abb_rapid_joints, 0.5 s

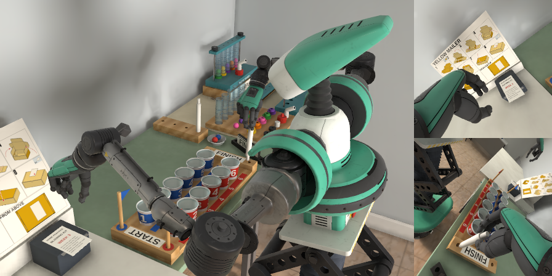R joints 33 95 -29 114 129 -74 -76, 367 -320 200, 1 0 -100, -1 100 0, 13, tips 15 33 124, 24 61 125, 6 61 125, -10 41 61, -22 40 55. L joints 91 92 -67 108 83 -68 19, 491 434 311, 5 0 -100, -100 -1 -5, 28, tips 15 -25 124, 24 -68 125, 6 -69 125, -10 -40 66, -21 -39 59. Torso joints 239. Base. Camera -241 1103 998, 42 -76 -49, -87 -50 2
T_ROB_R: MoveAbsJ [33.2,95.5,-28.6,113.7,128.9,-73.8,-76.3], vmax, fine, tool0;
T_ROB_R: g_MoveTo 12.9;
T_ROB_R: Set_thumb [15.4,33.0,124.0];
T_ROB_R: Set_index [23.9,60.9,124.8];
T_ROB_R: Set_middle [6.1,60.9,124.8];
T_ROB_R: Set_ring [-10.0,41.4,60.9];
T_ROB_R: Set_little [-21.5,40.2,55.2];
T_ROB_L: MoveAbsJ [91.3,91.6,-66.7,108.3,83.0,-68.1,18.9], vmax, fine, tool0;
T_ROB_L: g_MoveTo 28.2;
T_ROB_L: Set_thumb [14.9,-25.2,124.4];
T_ROB_L: Set_index [23.7,-68.2,125.2];
T_ROB_L: Set_middle [6.0,-68.5,125.4];
T_ROB_L: Set_ring [-9.8,-40.2,65.9];
T_ROB_L: Set_little [-21.4,-39.2,59.2];
Set_torso [238.7];
Set_base [0.0,0.0,0.0];

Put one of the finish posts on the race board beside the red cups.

T_ROB_R: MoveAbsJ [32.4,96.6,-30.4,114.3,129.3,-71.5,-77.9], vmax, fine, tool0;
T_ROB_R: g_MoveTo 0.0;
T_ROB_R: Set_thumb [15.3,36.3,122.9];
T_ROB_R: Set_index [23.7,60.2,124.8];
T_ROB_R: Set_middle [6.0,58.7,124.0];
T_ROB_R: Set_ring [-10.4,41.5,61.2];
T_ROB_R: Set_little [-21.2,40.2,55.1];
T_ROB_L: g_MoveTo 28.1;
T_ROB_L: Set_thumb [15.0,-25.1,124.4];
T_ROB_L: Set_middle [5.9,-68.6,125.4];
T_ROB_L: Set_ring [-9.8,-40.5,65.2];
T_ROB_L: Set_little [-21.6,-39.7,58.4];
